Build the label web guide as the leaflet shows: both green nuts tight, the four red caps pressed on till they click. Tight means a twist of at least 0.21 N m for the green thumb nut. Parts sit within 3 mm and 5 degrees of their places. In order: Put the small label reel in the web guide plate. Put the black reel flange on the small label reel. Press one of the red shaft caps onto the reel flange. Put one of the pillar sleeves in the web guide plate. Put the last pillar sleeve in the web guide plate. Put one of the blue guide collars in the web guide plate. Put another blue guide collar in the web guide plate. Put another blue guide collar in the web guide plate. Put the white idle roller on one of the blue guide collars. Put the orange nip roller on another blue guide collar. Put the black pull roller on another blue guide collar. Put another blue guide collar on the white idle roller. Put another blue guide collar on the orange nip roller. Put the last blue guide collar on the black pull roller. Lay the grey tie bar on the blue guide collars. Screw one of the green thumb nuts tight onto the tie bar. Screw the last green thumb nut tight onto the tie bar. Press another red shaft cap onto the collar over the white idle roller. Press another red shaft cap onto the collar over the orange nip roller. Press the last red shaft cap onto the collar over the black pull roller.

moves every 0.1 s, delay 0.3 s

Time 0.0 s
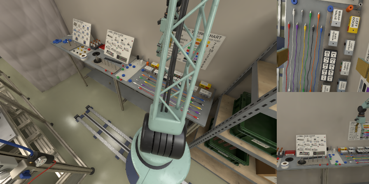C550 R548616456500600500558500581176e531460364

hold
B503500500
B509500500
B519500500
B529500500
B538501500
B546501500
B552500499
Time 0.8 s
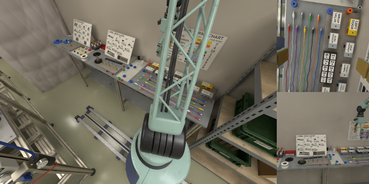C550 R548616456500600500558500581176e531460364

B558500499
B563501499
B565501500
B566501500
B567501500
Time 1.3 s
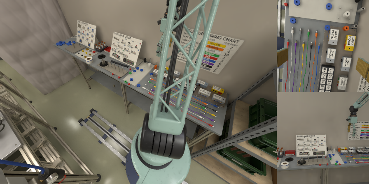C550 R548616456500600500558500581176e531460364

B566501499
B563501499
B558501500
B552501500
B546501500
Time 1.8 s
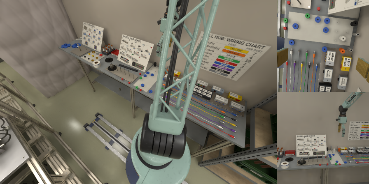C550 R548616456500600500558500581176e531460364

B538500500
B529500500
B520501500
B510500500
hold
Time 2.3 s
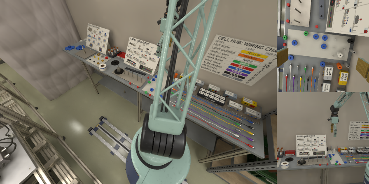C550 R548616456500600500558500581176e531460363

hold
hold
hold
hold
hold
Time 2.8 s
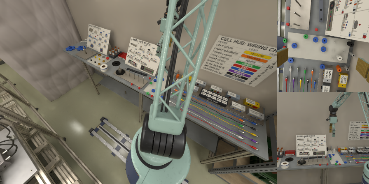C550 R548615456500600500558500581176e531460364

R487501503500500500460
R473503507500500500460
R458505512500500500460
R449506514500500500460
R445505515500500500460
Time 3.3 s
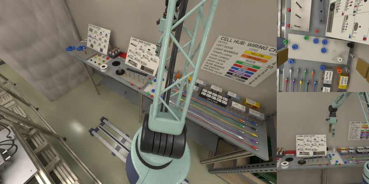C550 R542616458500600500558500581173e529460365

R444504515500499500460
R445505515501499501470
R444507515
R444506515
R444505516
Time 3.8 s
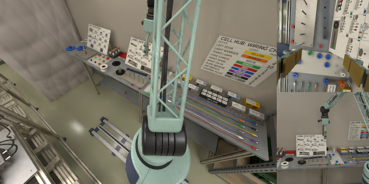C550 R515619465502600499558500582103e515463371

R445505515
R444505515
R444505515
R444506515
R445506515
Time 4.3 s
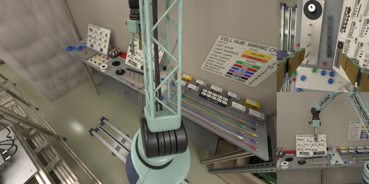C550 R485622473502600500558499582102e500469378

R445506516
R445506516
R445506515
R444506515
R444505516
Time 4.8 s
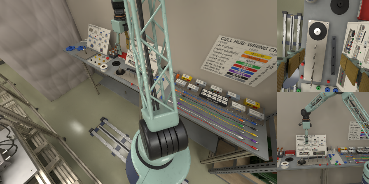C550 R456625480502600499558500582102e485478385

R445506516
R445506516
R445506515
R444506516
R445506516
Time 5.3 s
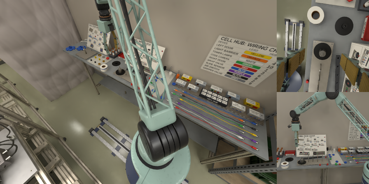C550 R427628488502600499558500582102e468490392

R446506515
R455505512
R467504510
R483502506
R495501503
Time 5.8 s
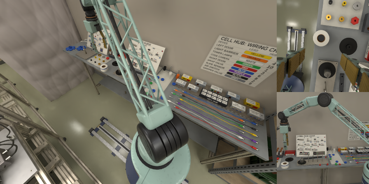C550 R399630495502600499558500582102e452505399

hold
hold
hold
hold
R500501500
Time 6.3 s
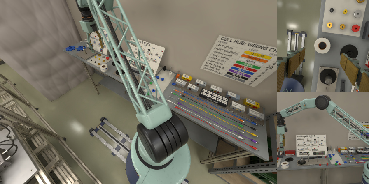C550 R395631496501600500558500582102e450508400

R500506500e500506500
R500512500e500513500
R500519500e500520500
R500523500e500523501
R500528500e500525502
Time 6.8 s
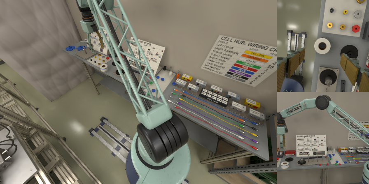C550 R395631496500600500558500582102e450507400

R500528501e500524502
R500524500e500523501
R500521500e500522500
R500521500e500522500
R500522500e500522500
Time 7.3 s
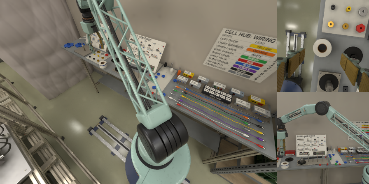C550 R395633496500600500558500582102e450508400

R500523500e500522500
R500522500e500522500
R500522500e500522500
R500521499e500522500
R500522500e500522500
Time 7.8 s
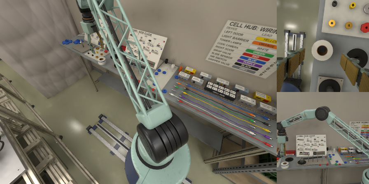C550 R395633496500600500558500582102e450507400

R500521500e500522500
R500517500e501521499
R500511500e501516499
hold
hold
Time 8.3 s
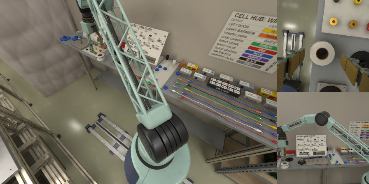C550 R395632496500600500558500582102e450508400

hold
hold
hold
R502510498
R503520497
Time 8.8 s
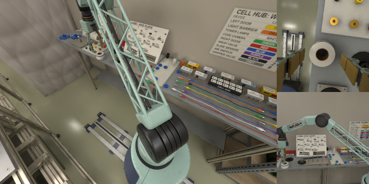C550 R395631496500600500558500582102e450507399

R503526497
R501524498
R501519499
R500513500
R500505500
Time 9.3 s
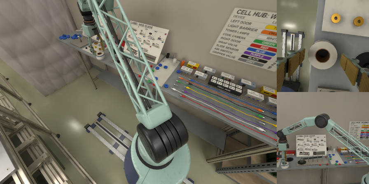C550 R396640495500600500558500582102e449510401

hold
hold
R500500500500499500472
hold
hold
hold
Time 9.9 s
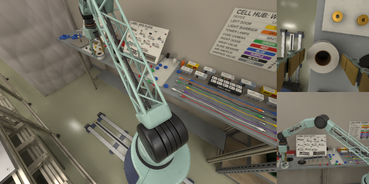C550 R396643495500600500557500582102e449511401

hold
hold
R500498500
R500489500
R501478499
R506469498
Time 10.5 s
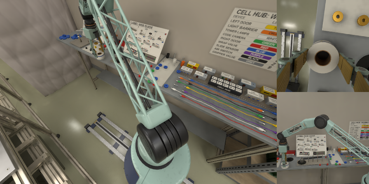C550 R396643495500600500557500582084e449511401

R512466496
R524470493
R534475489
R542478487
R546477485
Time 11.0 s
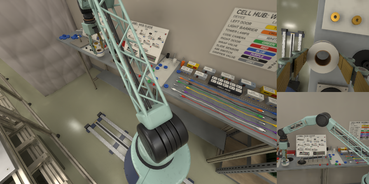C550 R399630494500600501557499582084e454501397

R549477484
R548478485
R548478485
R546479486
R539487488
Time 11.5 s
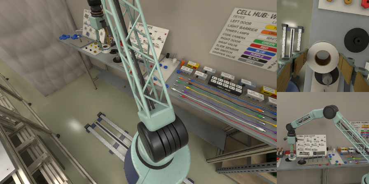C550 R420620488499600502557499582084e467487389

R531497490
R519510494
R509517498
R502514500499500499500
R500505500
